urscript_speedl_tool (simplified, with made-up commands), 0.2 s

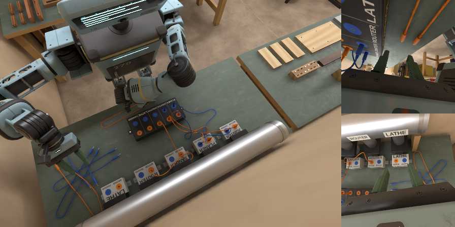R -321 645 58, 37 78 -50, -81 0 -59, 46. L -98 864 459, 57 74 35, -54 2 84, 44. Base. Camera 935, 2 92 39, 100 -2 0

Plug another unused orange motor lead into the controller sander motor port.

right: speedl(in_tool([0.000, 0.000, 0.000, 0.00, 0.00, 0.00]), a=5)
right: rq_move(148)
left: speedl(in_tool([0.041, 0.011, 0.044, 0.00, 0.00, 0.06]), a=5)
left: rq_move(184)
set_base([0.000, 0.000, 0.00])
